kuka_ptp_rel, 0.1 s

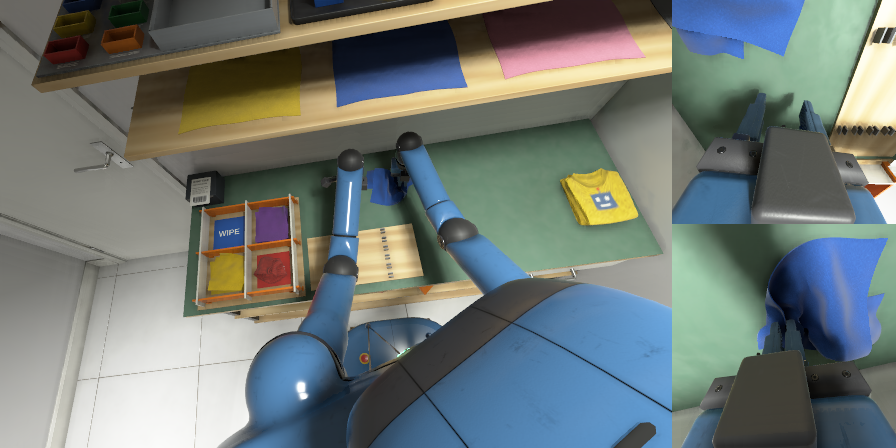R joints -12 47 48 0 -96 -157, 676 -90 27, 0 0 -100, 19 98 0, 10. L joints -13 36 75 0 -111 -87, 621 93 63, 0 0 -100, -99 17 0, 50. Torso joints 594. Base. Camera 112 103 1044, 39 6 -92, -10 -99 -11

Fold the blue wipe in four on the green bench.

R: PTP_REL {A1 -0.11, A2 0.08, A3 -0.08, A4 0.00, A5 -0.02, A6 0.12}
R: GRIP(5.0)
